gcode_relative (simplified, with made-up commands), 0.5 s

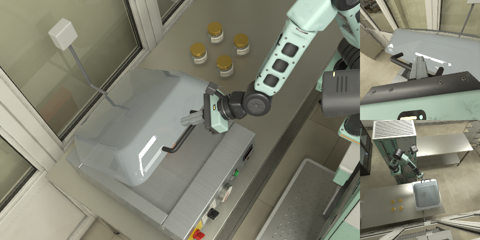R 546 327 421, 73 51 -46, 58 -81 0, 0. Camera 124 740 1469, 36 -34 -87, -81 -57 -12

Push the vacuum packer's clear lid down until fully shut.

G91 G1 X-51.0 Y-1.5 Z-111.6 A-2.7 B2.8 C-1.5 S0.0
